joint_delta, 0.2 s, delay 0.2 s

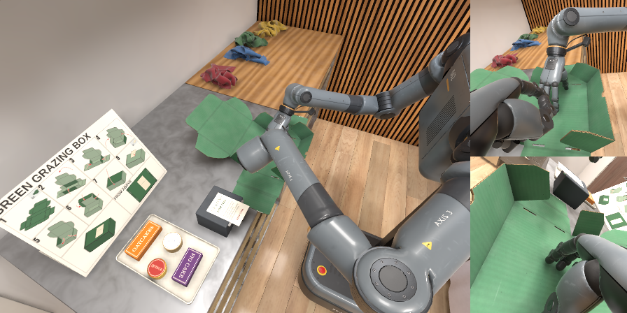R joints 18 19 -24 97 51 -75 -44, 532 -70 817, 2 1 -100, 26 97 2, 89, tips 16 -7 124, 28 98 125, 6 99 123, -17 99 121. L joints 34 70 -42 115 107 -53 -17, 483 136 950, -28 -26 -92, -52 85 -9, 0, tips 35 -77 94, 30 -110 121, 6 -40 65, -13 -37 59. Torso joints 692. Base. Camera 356 658 1555, 30 -59 -75, -89 -45 -1

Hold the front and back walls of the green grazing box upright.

R499499497479504504489498t501503500i500500500m500500501r500500500 L460510533468564542571500t500500501r500500500 T499 B500500500
